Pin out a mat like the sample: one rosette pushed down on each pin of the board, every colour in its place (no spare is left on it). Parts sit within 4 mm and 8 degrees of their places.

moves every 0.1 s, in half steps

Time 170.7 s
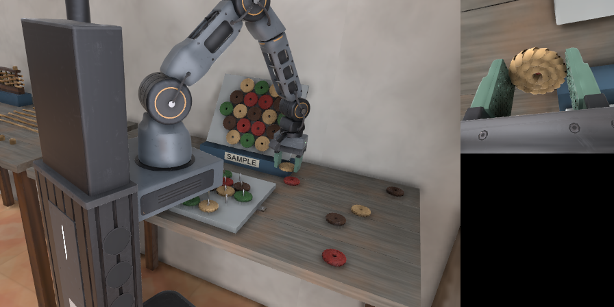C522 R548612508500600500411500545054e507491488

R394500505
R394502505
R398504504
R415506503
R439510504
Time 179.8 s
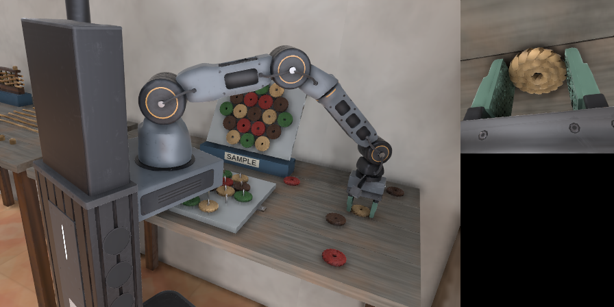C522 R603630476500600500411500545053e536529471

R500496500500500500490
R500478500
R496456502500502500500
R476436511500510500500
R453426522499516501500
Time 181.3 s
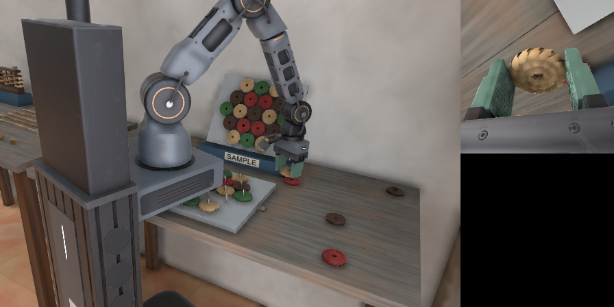C522 R547612499500600500440500580053e508491483

R422500534500518500500
R443500526501514501500
R471500514
hold
hold
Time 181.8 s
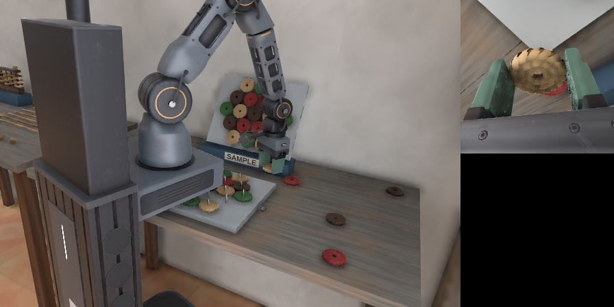C522 R537612504500600500447500585053e502487486

R500500500
hold
B495500507
B487500520
B479499535
R497500500 B471499545
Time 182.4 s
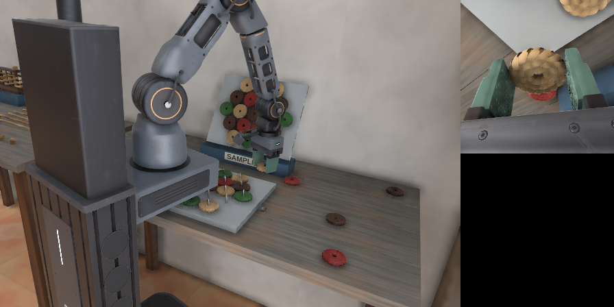C522 R530612506500600500441500581053e497487486

B464499553
B460498560
B457498569
B456497570
R500500500 B457497569
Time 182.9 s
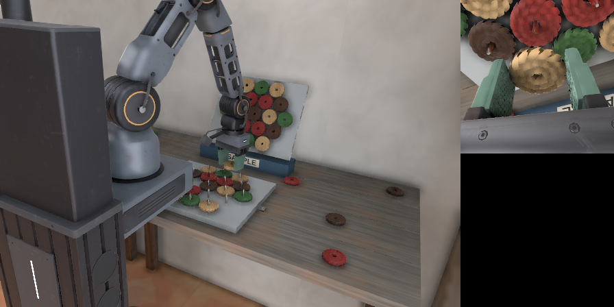C522 R502613505500600500423500564053e475488478

B460498564
B465498555
B471499547
B478499536
R503500501 B487499522
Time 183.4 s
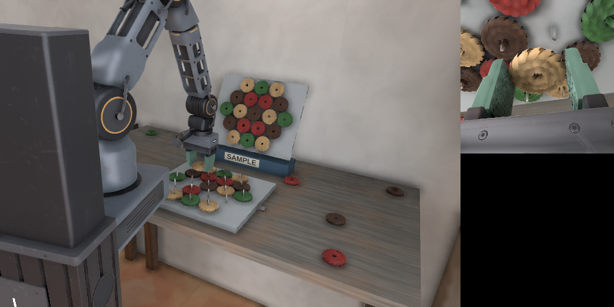C522 R481612500500600500412500548053e459488468

hold
R502500501
hold
hold
hold
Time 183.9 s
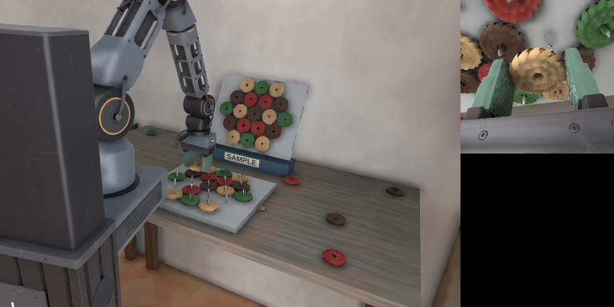C522 R480612499500600500411500546053e458488467

hold
hold
hold
hold
R508502491 B500500500
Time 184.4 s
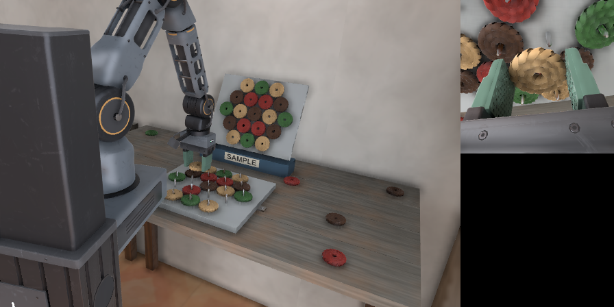C522 R479612499500600500411500546053e458488467

R514504483
R511502488
hold
R500500500
hold
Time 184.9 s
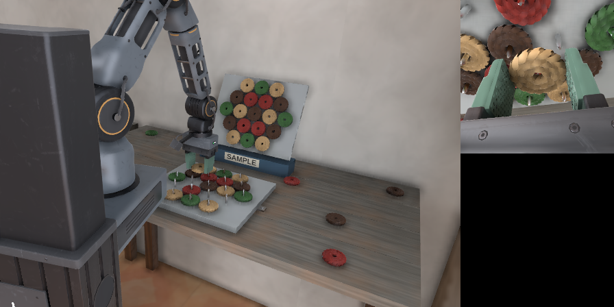C522 R481613497500600500411500546053e460488466

R496502501
R475508514
R455514524
R465510517
hold
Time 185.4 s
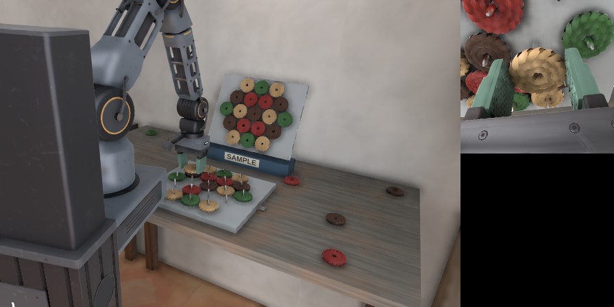C522 R475615501500600500411500546053e457489469

hold
hold
R501506498
R504514493
R504516493
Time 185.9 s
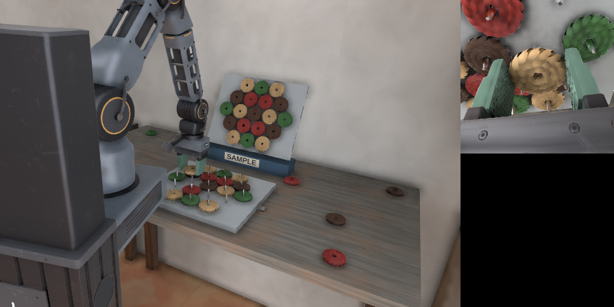C522 R475616500500600500411500546053e458489470

R501514498
R500514500
R500514500
R500516500
R500516500
